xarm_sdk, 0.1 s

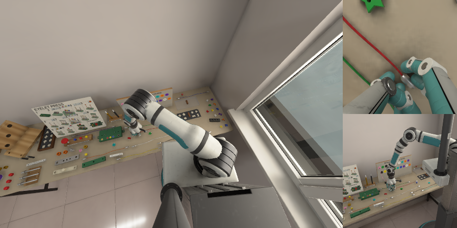R 385 448 16, 0 1 -100, -16 99 1, 38, tips 0 28 100, 15 -5 147, 15 21 147, -15 21 147, -15 -5 147. Base. Camera 7 185 996, 48 -4 -88, -8 -100 0
arm.set_servo_cartesian([385.1, 448.3, 16.4, 179.4, 0.0, -170.9])
arm.set_gripper_position(202)
arm.move_thumb(0.0, 27.9, 100.4)
arm.move_index(15.2, -4.8, 146.9)
arm.move_middle(15.1, 21.2, 146.8)
arm.move_ring(-15.4, 21.3, 146.8)
arm.move_little(-15.1, -5.1, 147.0)
base.move(0.0, 0.0, 0.0)

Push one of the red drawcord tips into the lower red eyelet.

arm.set_servo_cartesian([385.0, 448.3, 16.5, 179.4, 0.0, -170.9])
arm.set_gripper_position(158)
arm.move_thumb(0.0, 27.9, 100.8)
arm.move_index(15.6, -4.9, 147.0)
arm.move_middle(9.1, 13.2, 146.9)
arm.move_ring(-9.4, 13.3, 146.8)
arm.move_little(-15.0, -5.2, 147.0)
base.move(0.1, 0.0, 0.0)
